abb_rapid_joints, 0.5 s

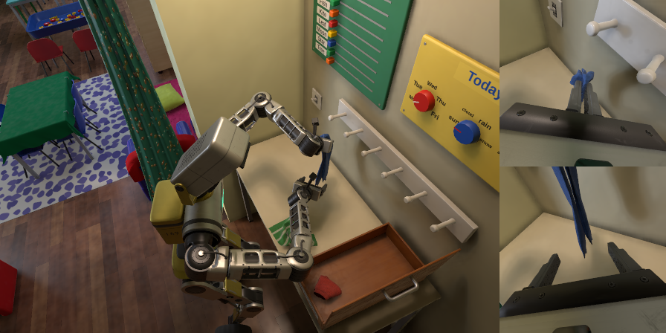R joints 74 3 -100 86 -153 32 -122, 468 213 178, 44 73 -52, 86 -52 0, 90. L joints 105 41 -101 105 55 -112 114, 515 298 347, 40 68 -61, 86 -50 0, 7. Torso joints 399. Base. Camera 288 -614 1284, -7 66 -75, 99 -4 -12
T_ROB_R: MoveAbsJ [74.1,3.2,-99.7,86.1,-152.9,31.7,-122.3], vmax, fine, tool0;
T_ROB_R: g_MoveTo 89.9;
T_ROB_L: MoveAbsJ [105.2,40.6,-101.1,104.5,54.6,-112.2,114.3], vmax, fine, tool0;
T_ROB_L: g_MoveTo 7.2;
Set_torso [398.9];
Set_base [0.0,0.0,0.0];

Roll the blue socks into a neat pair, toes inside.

T_ROB_R: MoveAbsJ [71.9,1.9,-97.8,86.0,-155.6,35.2,-121.0], vmax, fine, tool0;
T_ROB_L: MoveAbsJ [105.3,40.6,-101.1,104.5,54.7,-112.3,114.3], vmax, fine, tool0;
T_ROB_L: g_MoveTo 4.6;
Set_torso [398.1];
Set_base [-0.1,0.0,0.0];
